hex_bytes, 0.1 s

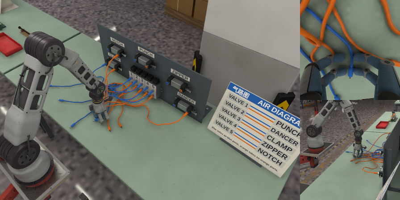R -317 1091 841, -7 100 -5, 62 0 -79, 17, tips 18 -18 130, 18 15 130, -18 15 130, -18 -15 129. Base. Camera 1089, -2 74 67, 100 2 0

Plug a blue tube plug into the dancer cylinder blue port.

8027FE806800800800EB780080080080082E81880082D8178007D4817800800800
